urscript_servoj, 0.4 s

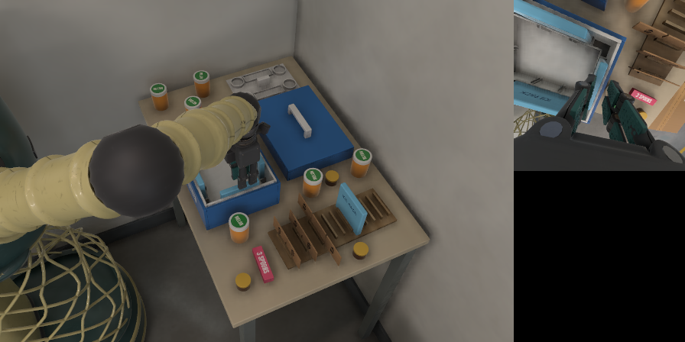R joints 144 40 23 120 -64 -53 50, 631 -281 163, 1 -1 -100, -4 -100 1, 23. Torso joints 597. Base. Camera 278 -939 1161, 31 52 -79, 86 -51 0
servoj([2.5048, 0.6928, 0.4020, 2.0959, -1.1109, -0.9175, 0.8712])
rq_move(203)
set_torso([0.597])
set_base([0.000, 0.000, 0.0000])

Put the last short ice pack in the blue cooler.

servoj([2.4072, 0.7684, 0.4810, 1.9154, -1.1227, -1.0315, 0.2996])
rq_move(178)
set_base([0.000, 0.000, 0.0001])
